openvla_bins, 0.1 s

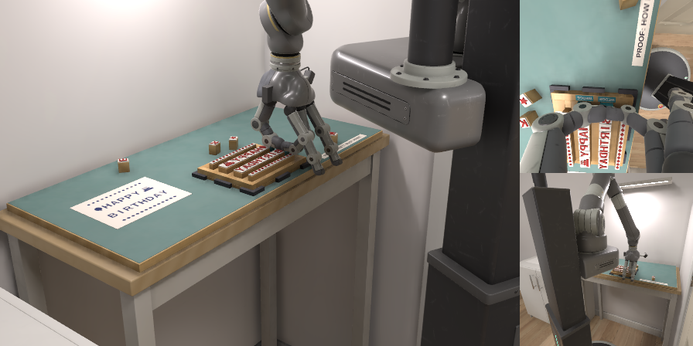R 48 -45 1347, -1 91 41, 78 26 -57, 0, tips 0 -11 153, 30 109 169, 0 6 155, -30 108 170. Base. Camera 1387, -1 -92 -39

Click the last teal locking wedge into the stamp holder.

129 122 125 128 128 128 0 128 128 128 128 128 128 128 128 128 128 126 129 128 128 128
